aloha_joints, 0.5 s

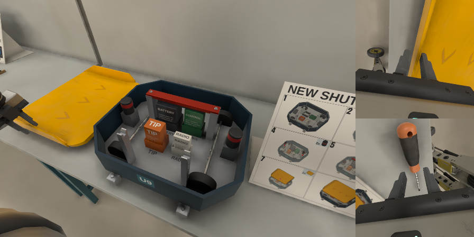R joints 73 93 -98 126 -88 70 124, 252 -335 54, -16 22 -96, -98 6 17, 38. L joints 129 107 -132 79 -95 75 62, 295 639 69, 18 -1 -98, 98 -6 18, 24. Torso joints 460. Base. Head 20 45. Camera 117 28 486, 67 24 -71, 34 -94 0
[2.257, 1.869, -2.306, 1.386, -1.656, 1.305, 1.089, 0.22, 1.282, 1.620, -1.712, 2.193, -1.528, 1.228, 2.170, 0.34, 0.460, 0.000, 0.000, 0.000, 0.349, 0.784]

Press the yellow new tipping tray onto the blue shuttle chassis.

[2.103, 1.787, -2.352, 1.340, -1.532, 1.128, 1.075, 0.22, 1.401, 1.686, -1.565, 2.243, -1.380, 1.449, 2.180, 0.34, 0.460, 0.000, 0.000, 0.000, 0.348, 0.784]
